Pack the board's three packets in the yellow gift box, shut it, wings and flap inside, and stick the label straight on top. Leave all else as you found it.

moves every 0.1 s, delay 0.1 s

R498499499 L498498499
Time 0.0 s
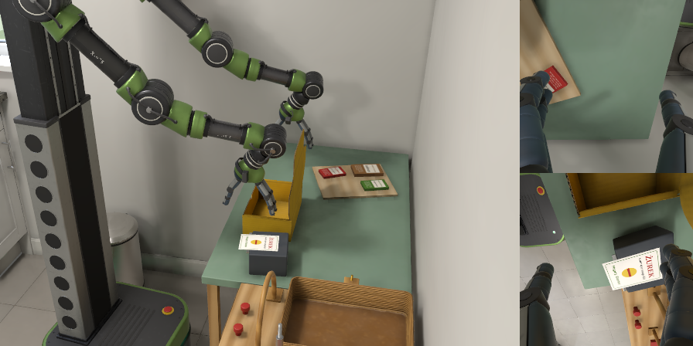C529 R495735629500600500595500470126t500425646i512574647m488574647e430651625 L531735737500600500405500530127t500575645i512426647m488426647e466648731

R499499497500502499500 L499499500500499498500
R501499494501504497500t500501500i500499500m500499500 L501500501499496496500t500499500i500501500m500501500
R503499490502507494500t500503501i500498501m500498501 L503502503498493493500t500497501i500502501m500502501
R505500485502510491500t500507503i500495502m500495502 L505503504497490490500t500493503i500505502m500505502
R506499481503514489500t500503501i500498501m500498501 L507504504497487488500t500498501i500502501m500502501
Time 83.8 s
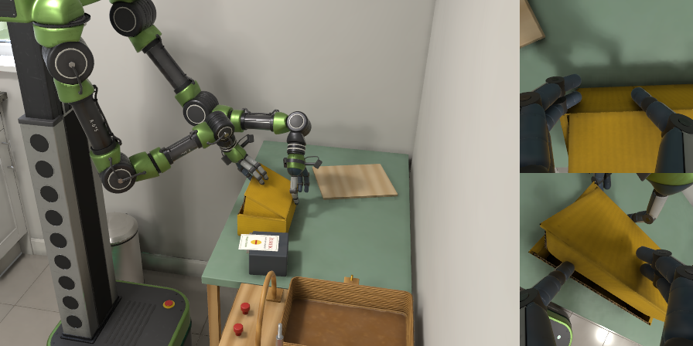C529 R500743681564576487539453421072t500455646i512541647m488548646e395714640 L537757680514599497467501406061t500539646i512462647m488462647e452698723

R494506500500496513500t500501500i500502500m500496500
R493507500500495516500t500499500i500503500
R492508500500494516500t500499500i500503500m500497500
R492510500500494514500t500498500i500503500
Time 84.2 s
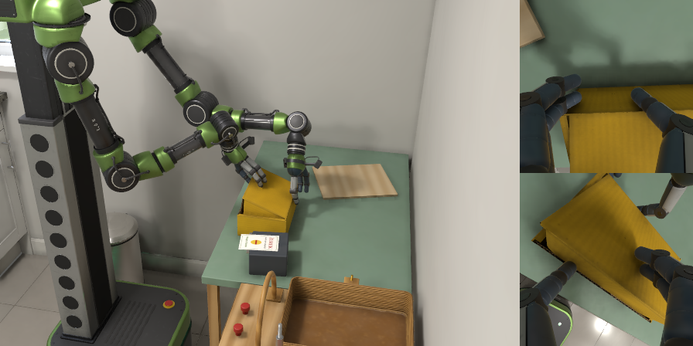C529 R498746681552585489550459424074t500454646i512543647m488548646e400713641 L537757680514599497467501406060t500539645i512462647m488462647e451698723

R492512500500495511500t500497500i500505500m500500501 Lt500501500
R492515500500495508500 L498499500
R493516500
R495515499500498503500
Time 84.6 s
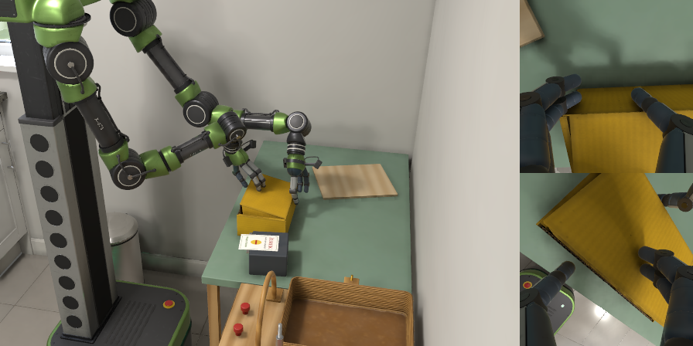C529 R496750681544589491558464427079t500452646i512547647m488549647e402712642 L536757680514599497466501406060t500539645i512462647m488462647e451698723

R496514499m500499500
R497513500
R497511500m500498500 Lt500500501
R498507500
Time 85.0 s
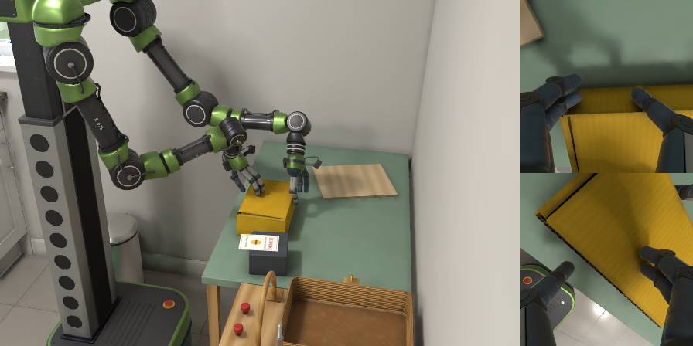C529 R495754681543590491559465428080t500452646i512547647m488550647e402712641 L536757680514599497466502406061t500539645i512462647m488462647e451698723

Rm500497500
Rm500496500
hold
Rm500495500
R499498500500499500500 L499498500
R499490500499498499500m500494501 L500491499t500500499
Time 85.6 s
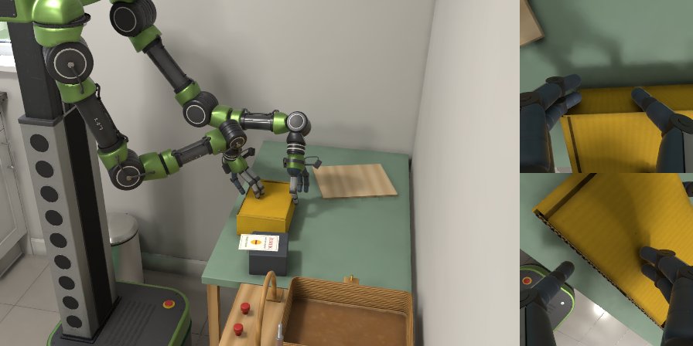C529 R495755681543590491559464428080t500452646i512547647m488550646e402712641 L536757680514599497466501406061t500539646i512462647m488462647e451698723

R499480500497497497500 L501482499
R499466499495495495500m500498500 L502470497500499500500
R497459496492494493500 L501463494t500496500i500503500m500503500
R495463487489491491500t500505500i500496500m500497500 L496459489500497501500t500494500i500505500m500505500
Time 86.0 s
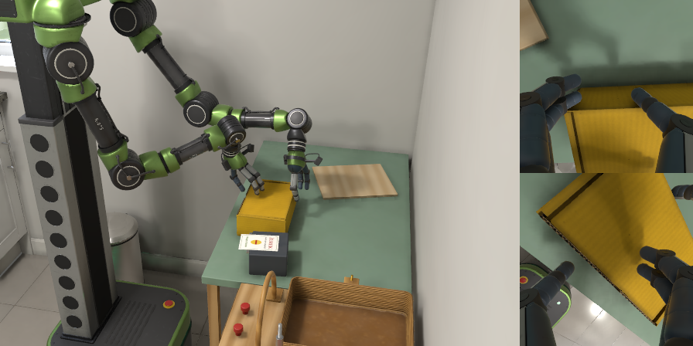C529 R495749681546588490561460431078t500452646i512547647m488545647e402712642 L537751680514599497467502406060t500539645i512462647m488462647e452698723

R492472476486489489500t500503500 L490459483500496502500t500496500i500504500m500504500
R490483466485487487500t500504500i500495500m500497500 L484460478500494503500t500496500i500505500m500505500
R488490461484487487500t500503500m500497500 L480462476500494503500t500494499i500505499m500505499
R488494459484487486500t500511499i500492500m500491499 L479465475500493503500t500496500i500504500m500504500
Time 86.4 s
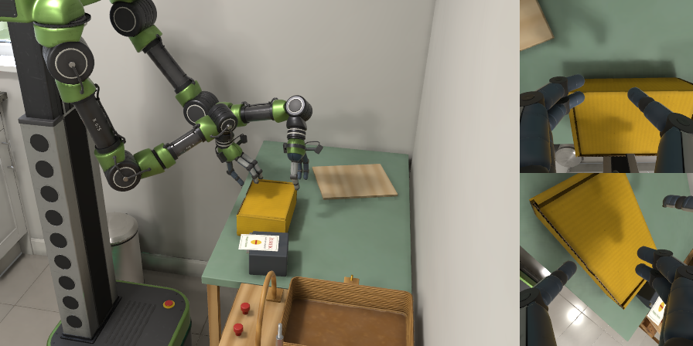C529 R493740673559579484562443446071t500455646i512543647m488543647e395714639 L534738675512599497471501404050t500534645i512467647m488467647e451698720

R488495459483487486500t500505500i500495500m500495500 L480468477500494503500t500496500i500505500m500505500
R488496458483487486500t500505500i500495500m500496500 L483473481500494502500t500496501
R488497457483487487500t500504500i500497500m500497500 L487479485t500497500
R487498452484486488500t500512498i500491499m500491499 L491487491500497501500t500489497i500508498m500508498
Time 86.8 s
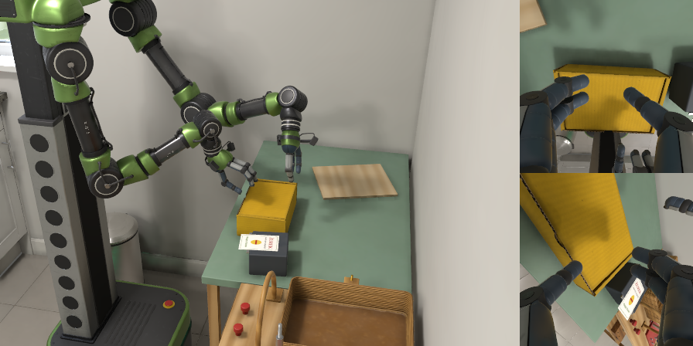C529 R490738658574564481558424469057t500463646i512537647m488536647e382716633 L528728667509600498478500402038t500528645i512473646m488473646e450698717

R486500446486486490500t500505500i500495500m500495500 Lt500496499i500503500m500503500
R484503441489487493500t500505500i500495500m500495500 Lt500491498i500507499m500507499
R484506438492489496500t500504501i500495501m500496501 Lt500505502i500497501m500497501
R484508436495491499500i500495500m500495500
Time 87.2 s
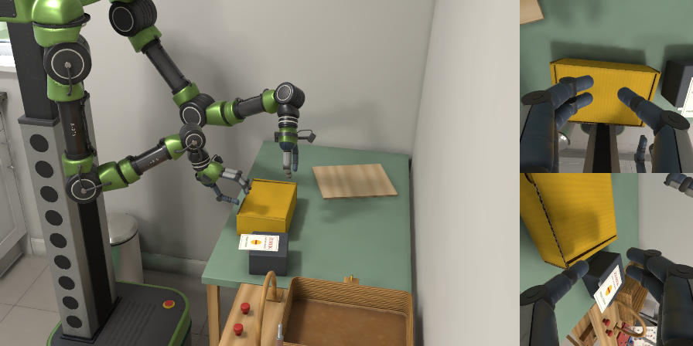C529 R486738639583555486553416488042t500471645i512531647m488530647e368716629 L527726665509600498480500402026t500521644i512478646m488478646e450697716

R484510436498492501500t500505500i500495500m500495500
R485510440499494502500t500505500i500494500m500495500
R486509447500495503500t500505500i500495500m500495500
R489507458500496503500i500495500m500495500
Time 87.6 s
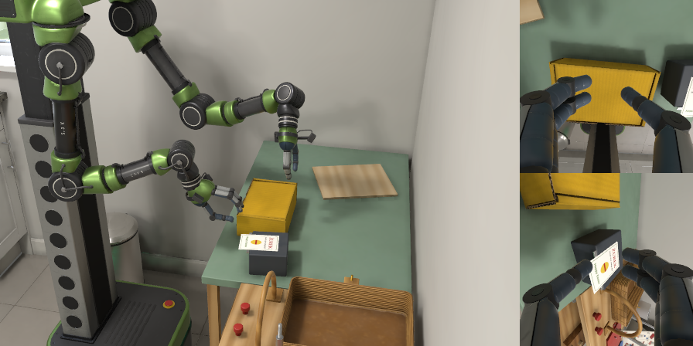C529 R482741622583555491555417494031t500476645i512525647m488525647e362716632 L527726665509600498480500402036t500527646i512474646m488474646e450697716

R492505468t500504499i500497499m500497499
R495503481t500510497i500492498m500492498
Rt500503499i500497499m500498499
Rt500506498i500495499m500495499
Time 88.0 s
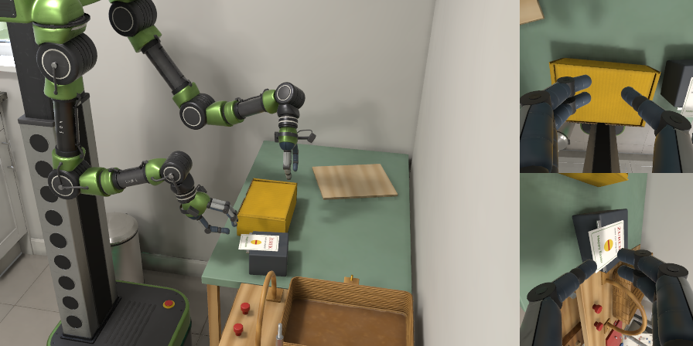C529 R480743611582557494557418495016t500484644i512518645m488518645e363716634 L527726665509600498480500402036t500527646i512474646m488474646e450697716

Rt500494502i500502501m500502501
Rt500495502
R499499500500499500500
hold
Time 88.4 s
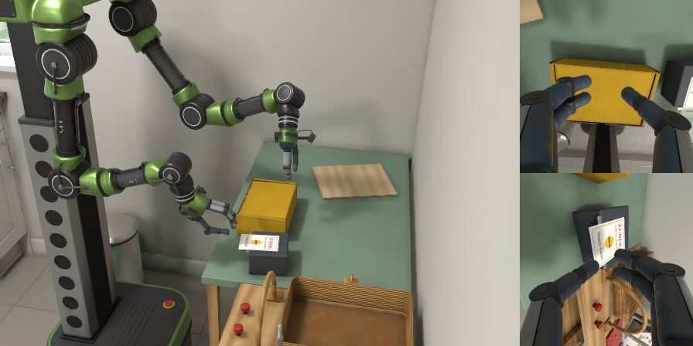C529 R480743611582557494557418495022t500480645i512519646m488519646e363716634 L527726665509600498480500402036t500527646i512474646m488474646e450697716

R500501500t500499500
R503508500
R507517500
R511524500
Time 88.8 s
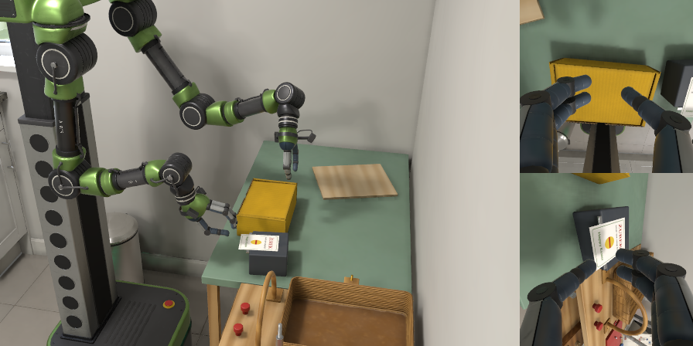C529 R481744611582557495557418496023t500479645i512520646m488519646e363716634 L527726665509600498480500402036t500527646i512474646m488474646e450697716

R513527500
R514523500
R514516499
R515509499
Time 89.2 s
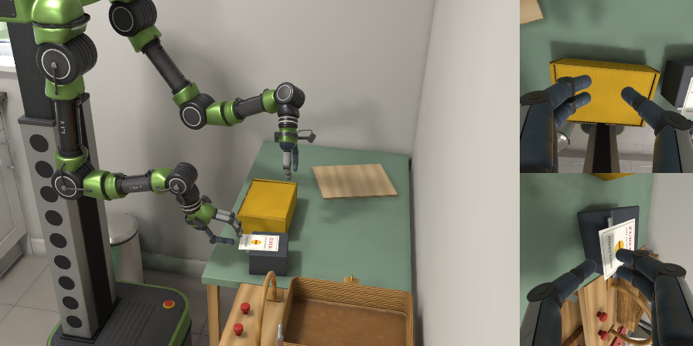C529 R486753611582557494557418496023t500479645i512520646m488519646e367716633 L527726665509600498480500402036t500527646i512474646m488474646e450697716

R514505499
R510503500
R505501500
hold
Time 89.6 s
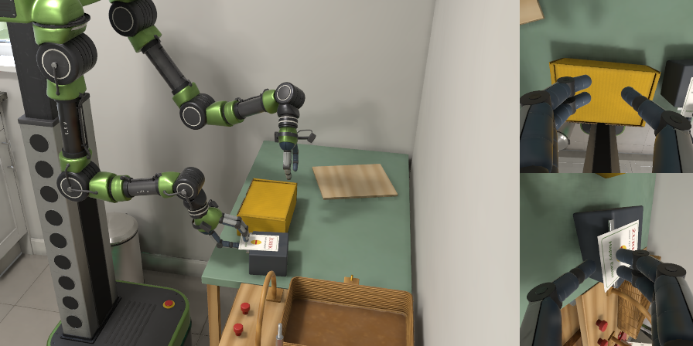C529 R490755611582557494557418496023t500479645i512520646m488519646e370717632 L527726665509600498480500402036t500527646i512474646m488474646e450697716

Rt500505500i500496500m500496500
hold
Rt500505500i500495500m500496500
Rt500505500i500495500m500496500
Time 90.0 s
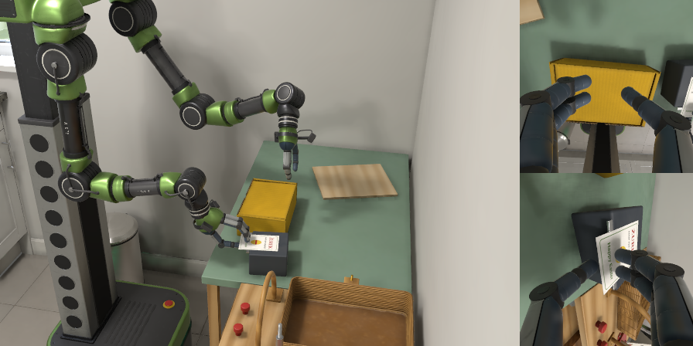C529 R490755610582557494557418496016t500483645i512517646m488516646e370717632 L527726665509600498480500402036t500527646i512474646m488474646e450697716

Rt500505500i500495500m500496500
Rt500505500i500495500m500496500
Rt500505500i500495500m500496500
Rt500505500i500495500m500496500
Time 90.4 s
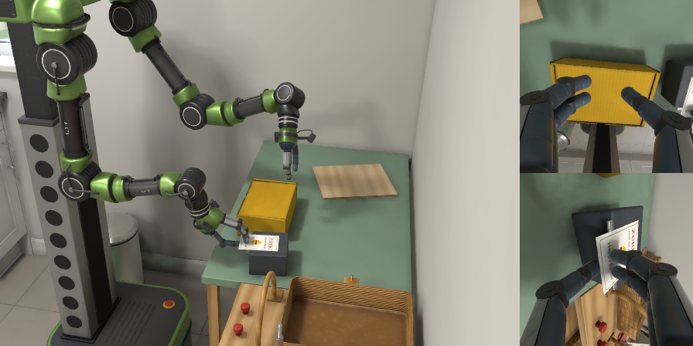C529 R490755610582557494557418496006t500489646i512511647m488512646e370717632 L527726665509600498480500402036t500527646i512474646m488474646e450697716

Rt500505500i500495500m500496500
Rt500500499i500500499m500496500
Rt500503499i500497499m500499500
Rt500506497i500495498m500497498
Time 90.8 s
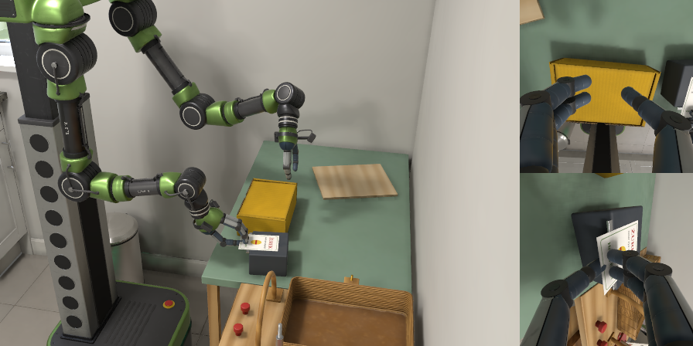C529 R490755610582557494557418496002t500490646i512510647m488509647e370717632 L527726665509600498480500402036t500527646i512474646m488474646e450697716

Rt500509496i500493497m500495497
Rt500509496i500492497m500494497
R499499501
R497495501499500499500t500507497
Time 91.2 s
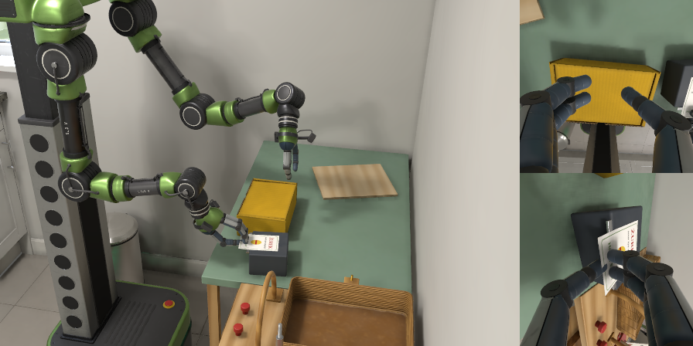C529 R490754610582557494557418496000t500493645i512509647m488509646e370717632 L527726665509600498480500402036t500527646i512474646m488474646e450697716

R496490501499500497500
R494486501499500495500
R493482501499500494500i500492497
R494476501499500492500
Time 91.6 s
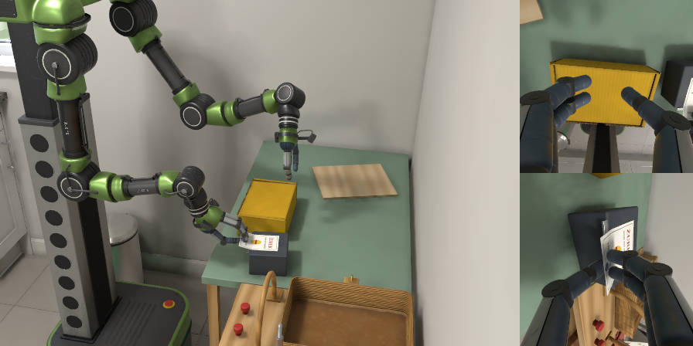C529 R489752611584555494554416496000t500494644i512508646m488508646e367716633 L527726665508600498480500402036t500527646i512474646m488474646e450698716

R495472501499500490500
R495468501499500487500
R495466501499500486500
R495468501499500487500
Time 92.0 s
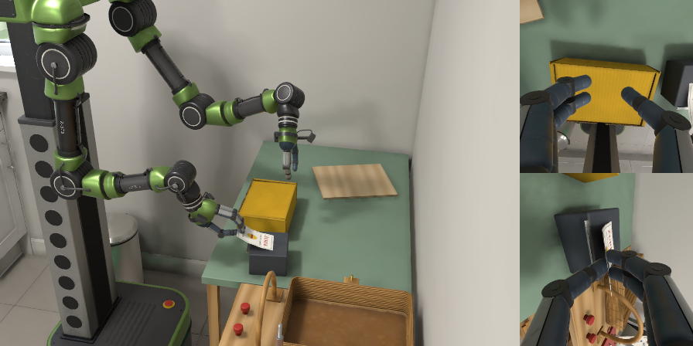C529 R488743611589545494545411497000t500494644i512507646m488508646e362716634 L527726665509600498480500402036t500527646i512474646m488474646e450697716

R496473501499500490500
R497483500
hold
R499497500500500498500
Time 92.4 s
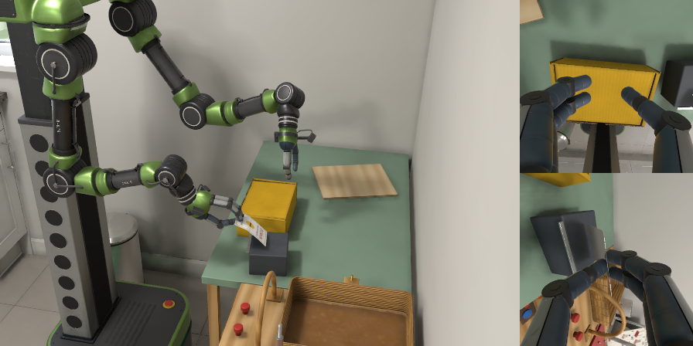C529 R487734611593535493535406498000t500494644i512507646m488508646e359715635 L527726666509600498480500402036t500527646i512474646m488474646e450697716

hold
hold
R499499502
R501498510500501499500
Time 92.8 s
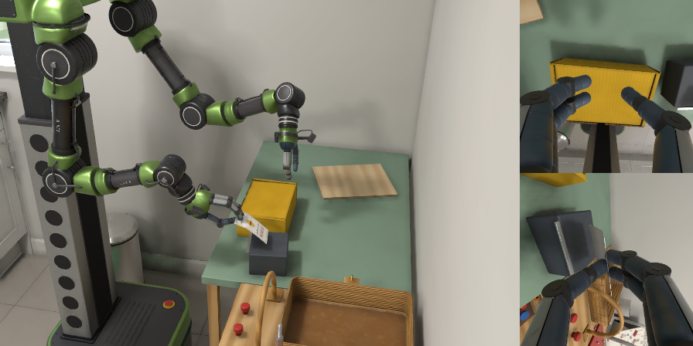C529 R487734611594534493534406498000t500494644i512507646m488508646e358715635 L527726665509600498480500402036t500527646i512474646m488474646e450697716

R504496520500503499500
R507494534499504498500
R510493545499505497500
R513492556499506496500
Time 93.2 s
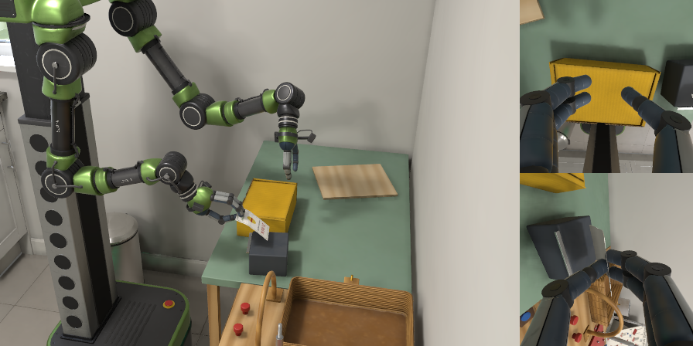C529 R489733619594533489532405497000t500494644i512507646m488508646e357715633 L527726665509600498480500402036t500527646i512474646m488474646e450697716

R515492565500506496500
R516493570500506496500
R516496573500505497500t500504498m500494497
R516499573
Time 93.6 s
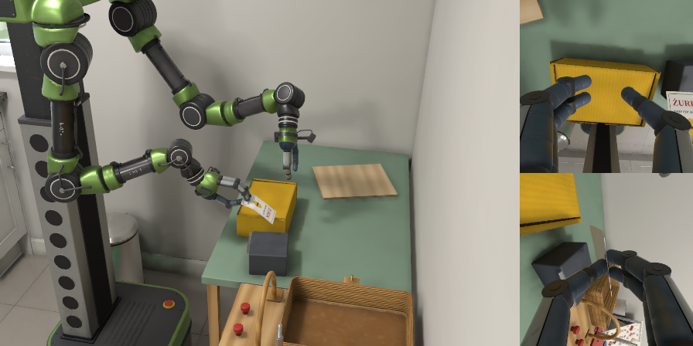C529 R493731637594529483529404495000t500494644i512507646m488508646e364716628 L527726665509600498480500402036t500527646i512474646m488474646e450697716

R515502571
R514504565
R512504558500500500500
R510504547
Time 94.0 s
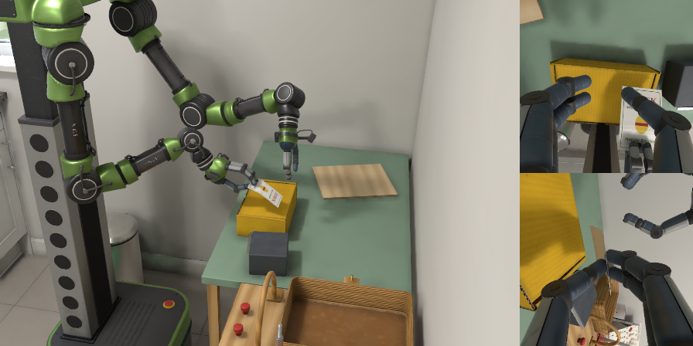C529 R498732662594528481527404495000t500494644i512507646m488508645e376717631 L527726666509600498480500402036t500527646i512474646m488474646e450697716

R507503536
R504502521
hold
hold
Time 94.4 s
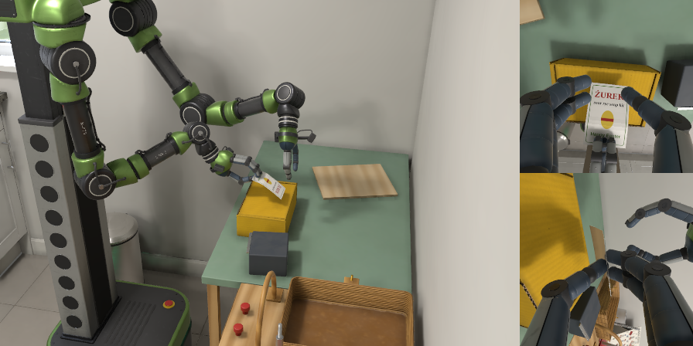C529 R500733671594528481527404495000t500494644i512507646m488508645e381716635 L527726666509600498480500402036t500527646i512474646m488474646e450697716

R499499501
hold
hold
hold
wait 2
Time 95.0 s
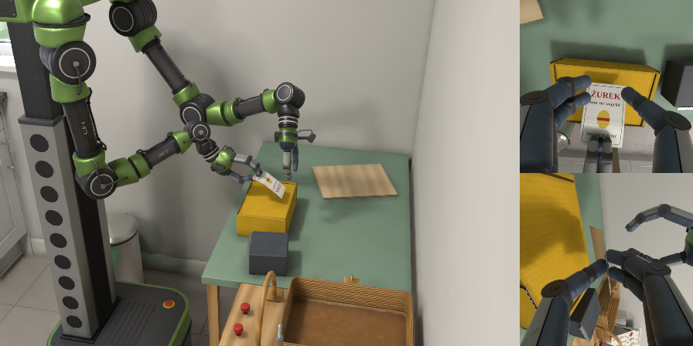C529 R500733671594528481528404495000t500494644i512507646m488508645e381716635 L527726666509600498480500402036t500527646i512474646m488474646e450697716

R499499501
hold
Rt500504499i500493497m500495499
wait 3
R503504500t500506498m500494497 L496506501
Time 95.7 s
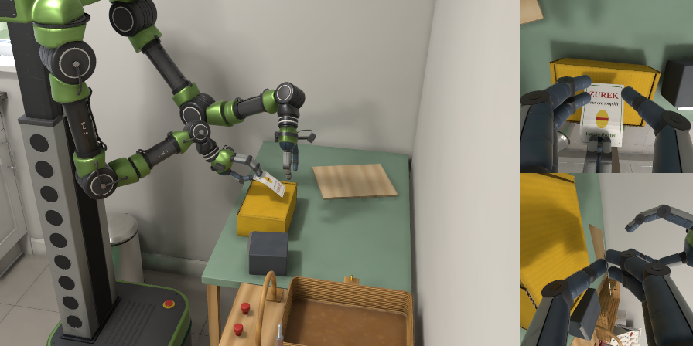C529 R500733672594528481528404495000t500493645i512506646m488508646e381716635 L527726666509600498480500402036t500527646i512474646m488474646e450697716

R507509499500499500500 L493515501
R508513499 L489526502
R506514500 L487534503
R500513501501500502500 L486538503
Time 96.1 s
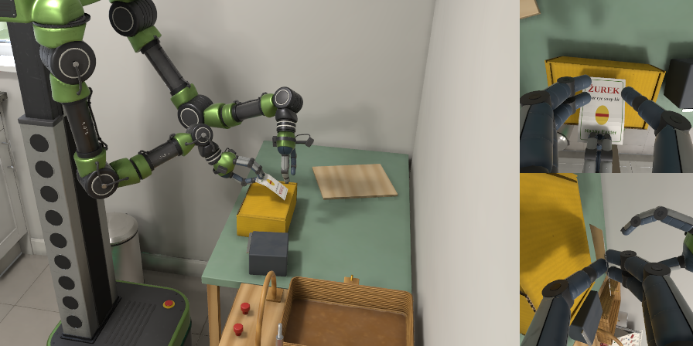C529 R502737671594528482528404495000t500494645i512506646m488507646e382716635 L525733666508600498480500402036t500527646i512474646m488474646e447700718

R496512501501500504500 L485537503
R493512502502500507500 L488532503
R492512502502500508500 L490526502
R492513502502500509500 L494521501
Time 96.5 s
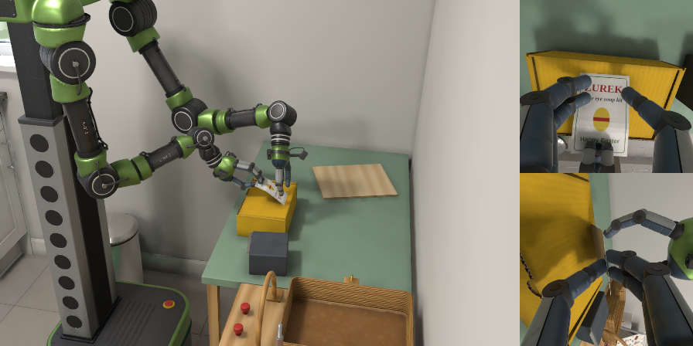C529 R501741672592534482533406493000t500494645i512507646m488507646e383716635 L521744667508600498480500402036t500527646i512474646m488474646e442704720

R493513501502500509500 L496518501
R494513501502500509500 L497516501
R494512501502500508500 L497515501
hold
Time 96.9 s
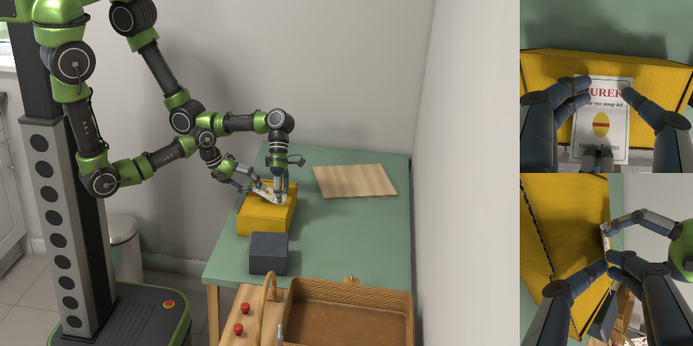C529 R499745672589543483542410492000t500494645i512507646m488507646e384716636 L520750667508600498480500402036t500527646i512474646m488474646e440705720

L498505500
hold
hold
Lt500501500
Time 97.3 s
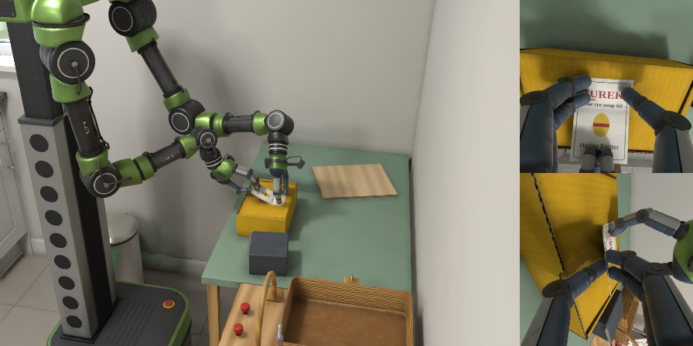C529 R498747672587545483545411491000t500494645i512506646m488507646e384716636 L520750667509600498480500402036t500526645i512474646m488474646e440705720

hold
R500499500500500501500t500503499i500497499m500497499 L499505500m500500501
R500498500500500503500t500499500i500499500m500499500 L499506500
R499496500501500505500t500498500i500502500m500502500
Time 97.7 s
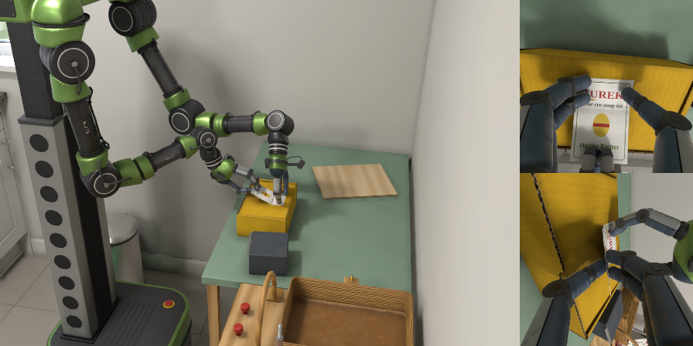C529 R498746672587546483545411491000t500493645i512507646m488508646e384716636 L520750667509600498480500402036t500527645i512474646m488474646e440704720

R499496500501500506500t500497500i500503500m500503500
R499496500502500507500t500500499i500501500m500501500 Lm500500502
R499497500502500507500t500500499i500502500m500502500 Lt500502501
R498498500502500507500t500494499i500506500m500505500
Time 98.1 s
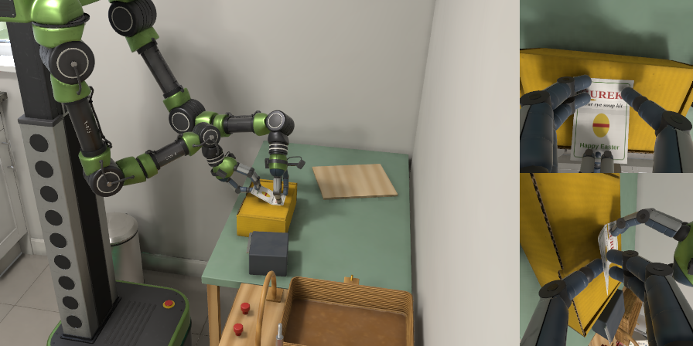C529 R498746672583553484552416490003t500489646i512509646m488510646e387716638 L520750667508600498480500402036t500527645i512474646m488474646e440704720

R497499501501500506500t500493499 Lm500500502
R496499501501500506500t500493499 L498507500m500500502
R495499501501500507500
R495499501501500507500
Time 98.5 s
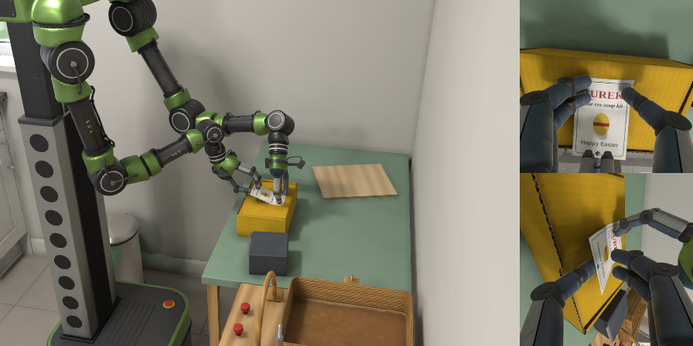C529 R498746672579559484558419489017t500481646i512514646m488514646e389715639 L520750667508600498480500402036t500527645i512474646m488474646e440704720

R494499501502500507500
R494499501502500507500t500501499 L499507500
R494499501502500507500t500502499
R494500501501500507500
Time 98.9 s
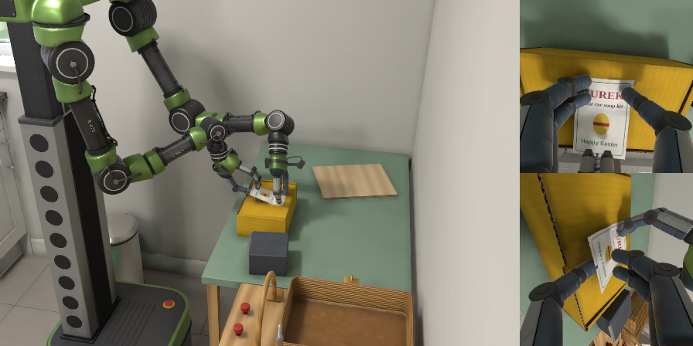C529 R498746673575564485563423488016t500481645i512515646m488514646e392715640 L520750667508600498480500402036t500527645i512474646m488474647e440704720

R494500501501500507500t500502499
R493499501501500506500t500502500m500501501
R492499501t500502500 Lm500499501
R490499502500500501500t500501500i500501500
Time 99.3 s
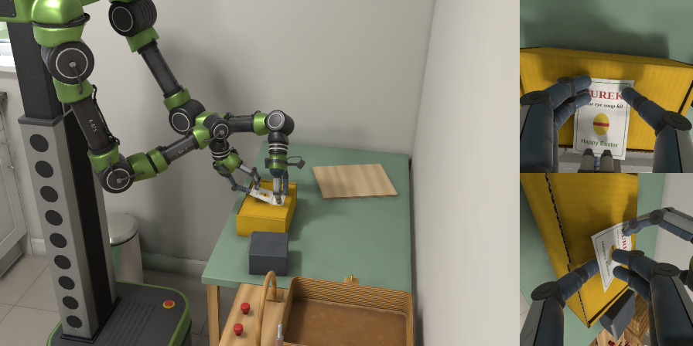C529 R497746673571569486567427487014t500484646i512515646m488515647e394714640 L520750667508600498480500402036t500527645i512474646m488474647e440704720

R488499502500500498500 Lt500502501
R483498503499500494500t500497500i500502500m500502500
R482498503498500490500i500502500 Lm500498502
R476498501497500487500t500495500i500504500m500504500
